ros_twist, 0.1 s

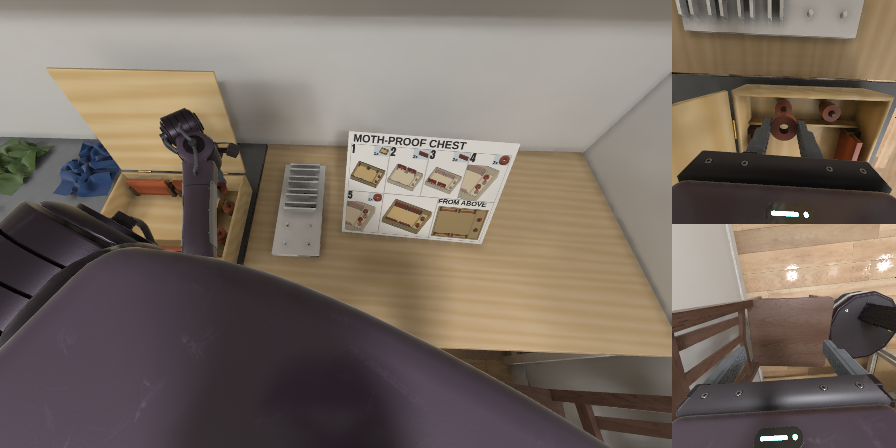R 30 -609 913, 0 0 -100, -42 91 0, 110. L 373 530 941, 0 0 -100, -93 -38 0, 36. Base. Head 27 61. Camera 111 31 1569, 43 22 -87, 46 -89 0

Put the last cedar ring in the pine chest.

right_twist: {linear: {x: 0.000, y: 0.000, z: 0.000}, angular: {x: 0.00, y: 0.00, z: 0.00}}
right_gripper: {position: 0.110}
left_twist: {linear: {x: -0.008, y: 0.016, z: 0.006}, angular: {x: -0.04, y: 0.03, z: 0.05}}
left_gripper: {position: 0.000}
cmd_vel: {linear: {x: 0.000, y: 0.000}, angular: {z: 0.00}}
head: {pan: 0.00, tilt: 0.00}
